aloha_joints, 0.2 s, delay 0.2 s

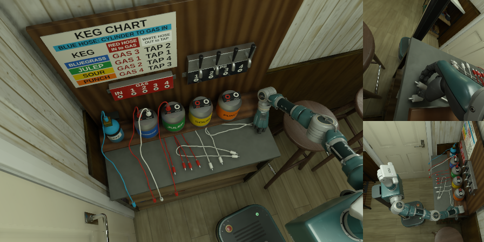R joints 58 20 -76 29 -89 90 37, 544 -215 775, 8 -8 -99, -85 51 -11, 24, tips 15 26 125, 24 64 125, 6 66 124, -10 40 66, -21 39 59. Torso joints 790. Base. Camera 210 422 2057, 39 -17 -91, -41 -91 0
[1.012, 0.353, -1.335, 0.509, -1.547, 1.573, 0.642, 0.25, 0.015, 0.026, 0.125, 0.024, 0.064, 0.125, 0.006, 0.066, 0.124, -0.010, 0.040, 0.066, -0.021, 0.039, 0.059, 0.790, 0.000, 0.000, 0.000]

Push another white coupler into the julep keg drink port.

[1.005, 0.344, -1.336, 0.496, -1.549, 1.553, 0.636, 0.32, 0.015, 0.026, 0.124, 0.024, 0.073, 0.127, 0.006, 0.071, 0.127, -0.010, 0.040, 0.066, -0.021, 0.039, 0.060, 0.789, 0.000, 0.000, 0.000]
